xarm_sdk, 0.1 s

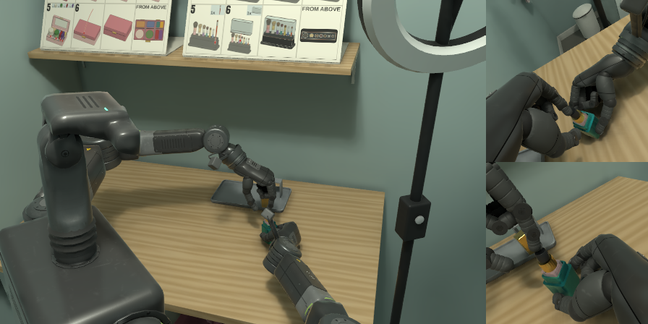R 559 197 828, 0 87 -50, 100 0 0, 16, tips 15 26 124, 15 69 125, 7 45 63, -10 43 55, -22 42 51. L 549 216 908, -1 -13 -99, -67 73 -9, 11, tips 15 -29 124, 15 -65 126, 6 -44 74, -10 -40 66, -21 -40 60. Base. Camera -54 -581 1616, 49 72 -49, 81 -59 -5
right.set_servo_cartesian([558.9, 196.8, 828.0, -179.9, -60.0, 89.8])
right.set_gripper_position(143)
right.move_thumb(14.9, 25.8, 124.0)
right.move_index(14.8, 68.8, 124.8)
right.move_middle(6.5, 45.2, 62.9)
right.move_ring(-9.8, 42.7, 55.5)
right.move_little(-22.0, 41.5, 50.7)
left.set_servo_cartesian([549.1, 215.9, 908.3, -174.9, -5.6, -137.9])
left.set_gripper_position(96)
left.move_thumb(15.3, -28.6, 123.9)
left.move_index(14.9, -65.2, 126.2)
left.move_middle(6.4, -43.7, 74.4)
left.move_ring(-9.7, -40.3, 66.0)
left.move_little(-21.1, -39.5, 59.6)
base.move(0.0, 0.0, 0.0)

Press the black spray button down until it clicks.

right.set_servo_cartesian([559.4, 196.8, 825.9, -179.6, -59.8, 89.5])
right.set_gripper_position(11)
right.move_thumb(15.5, 47.5, 117.3)
right.move_index(17.8, 48.4, 118.7)
right.move_middle(6.6, 44.5, 62.6)
right.move_ring(-9.9, 42.9, 55.1)
right.move_little(-21.7, 41.5, 50.7)
left.set_servo_cartesian([549.3, 215.0, 914.7, -175.4, -5.7, -137.9])
left.set_gripper_position(93)
left.move_thumb(15.5, -28.9, 123.9)
left.move_index(14.6, -64.6, 125.5)
left.move_middle(6.3, -43.6, 74.5)
left.move_ring(-9.7, -40.6, 65.2)
left.move_little(-21.1, -39.7, 59.5)
base.move(0.2, 0.0, 0.0)
